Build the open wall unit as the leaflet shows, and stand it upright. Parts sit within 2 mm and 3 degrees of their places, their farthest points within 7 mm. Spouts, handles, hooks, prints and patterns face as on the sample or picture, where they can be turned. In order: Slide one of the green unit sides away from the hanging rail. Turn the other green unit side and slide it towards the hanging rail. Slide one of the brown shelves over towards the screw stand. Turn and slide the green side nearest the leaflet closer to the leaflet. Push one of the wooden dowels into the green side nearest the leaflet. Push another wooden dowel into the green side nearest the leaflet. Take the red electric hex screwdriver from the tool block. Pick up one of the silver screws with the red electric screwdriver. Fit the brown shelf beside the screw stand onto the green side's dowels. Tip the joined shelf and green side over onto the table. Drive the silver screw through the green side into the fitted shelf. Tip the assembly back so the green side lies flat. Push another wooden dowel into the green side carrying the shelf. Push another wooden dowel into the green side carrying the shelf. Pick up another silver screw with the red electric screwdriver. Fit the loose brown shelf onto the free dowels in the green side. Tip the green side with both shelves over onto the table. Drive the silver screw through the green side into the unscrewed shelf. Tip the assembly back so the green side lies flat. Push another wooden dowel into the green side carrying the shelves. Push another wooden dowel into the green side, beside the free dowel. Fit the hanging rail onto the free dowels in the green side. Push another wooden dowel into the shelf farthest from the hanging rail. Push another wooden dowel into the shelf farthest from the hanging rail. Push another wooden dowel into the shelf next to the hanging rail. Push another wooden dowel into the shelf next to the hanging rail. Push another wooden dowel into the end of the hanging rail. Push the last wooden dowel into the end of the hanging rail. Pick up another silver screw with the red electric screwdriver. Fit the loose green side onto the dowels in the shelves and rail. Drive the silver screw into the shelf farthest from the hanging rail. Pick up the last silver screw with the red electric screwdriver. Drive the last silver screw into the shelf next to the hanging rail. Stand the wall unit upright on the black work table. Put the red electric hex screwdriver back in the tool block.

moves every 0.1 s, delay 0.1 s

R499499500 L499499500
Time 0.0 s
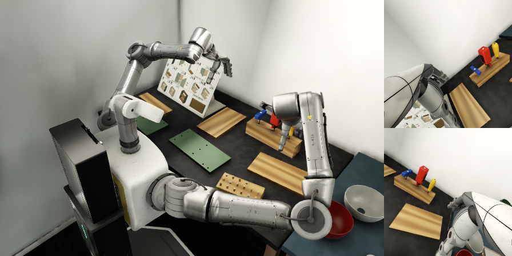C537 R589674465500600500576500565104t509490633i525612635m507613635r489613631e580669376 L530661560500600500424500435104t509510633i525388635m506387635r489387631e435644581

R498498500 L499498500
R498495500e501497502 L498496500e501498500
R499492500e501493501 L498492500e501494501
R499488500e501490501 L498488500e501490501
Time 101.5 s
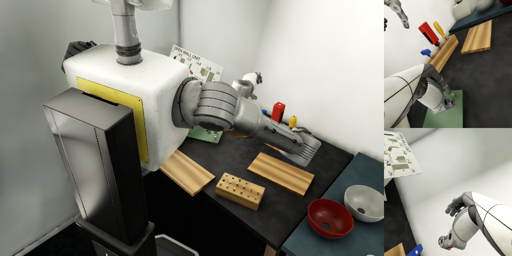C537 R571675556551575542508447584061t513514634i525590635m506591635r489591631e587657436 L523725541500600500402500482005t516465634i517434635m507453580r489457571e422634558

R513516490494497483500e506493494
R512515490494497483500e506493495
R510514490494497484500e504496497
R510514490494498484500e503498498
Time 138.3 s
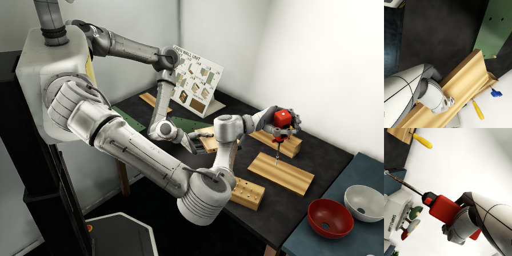C537 R585646448588503453546481587000t517538630i524561634m505547628r489555628e505635366 L520706505596491527488401510010t516463633i519436635m506438635r488441630e468640562

R497498497t493521493 Lt493467484
Rt493520493i498490496 Lt493467484
Rt493520493i498491497 Lt493467484
Rt493520493 Lt493467485
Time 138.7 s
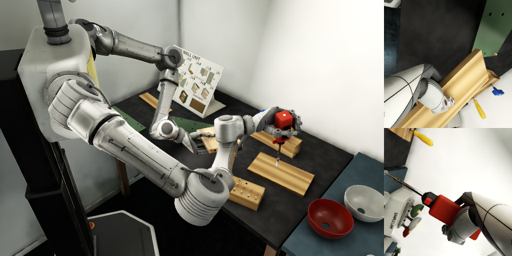C537 R585646446588503452548481586000t517538630i525559633m505546628r488555628e504635366 L521706504596491525488401510010t516463633i519436635m506438635r488441630e470640563

Rt493519494m500497498 Lt493467485
Rt493519494 Lt493467485
Rt493519494 Lt493467485
Rt494522492i498489496m501503503r501502502 Lt493467485
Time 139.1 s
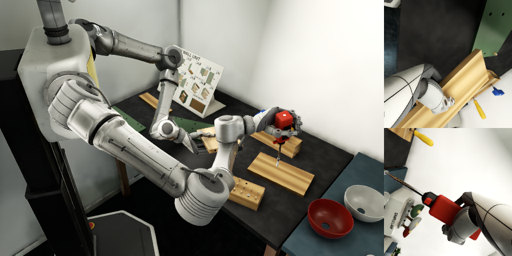C537 R585647446588503452548481586000t517539630i525560633m505546628r488555628e504635366 L521706505596491525488401510010t516463633i519436635m506438635r488441630e470640563

Rt493521493m501499500 Lt493467485
Rt493520493i498491497r500498499 Lt493467485
Rt493519494i498493498m500497497r500495497 L498498502498498498500t494467485
Rt493519494i498492498 L497497503496496497500t494467485r500503499
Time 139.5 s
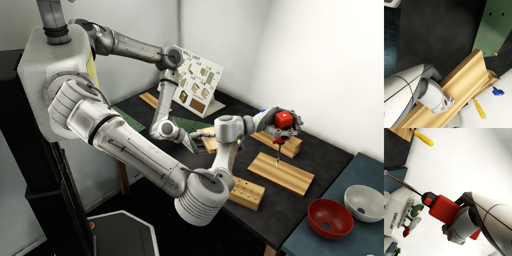C537 R585646446588503452548481586000t517539630i525559633m506547629r489558630e504635366 L521706504596491525488401510010t516463633i519436635m506438635r488441630e470640563

Rt493519494i498490497r500498499 L495495504494494495500t494467485
Rt493519494 L494494504492492492500t494467485
Rt493520494 L493494505491490491500t494467485
Rt493520494r500499500 L493493506490489490500t494467485
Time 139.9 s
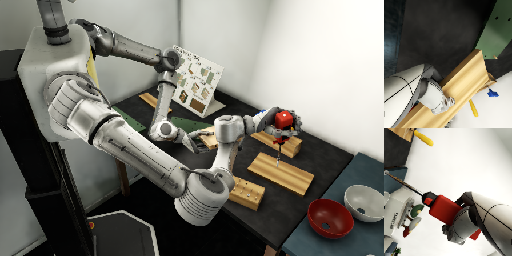C537 R585646446588503452548481586000t517539630i525560633m505546628r489555628e504635366 L520704506593487535480404517010t516463633i519436635m506438635r488442630e467644564

Rt493520493 L493493507489489490500t494467485
Rt493520493 L493493508489489490500t494467485
Rt493520493 L495493509489489489500t494467485
Rt493519494m500497499r500498499 L496493509489490488500t494467485
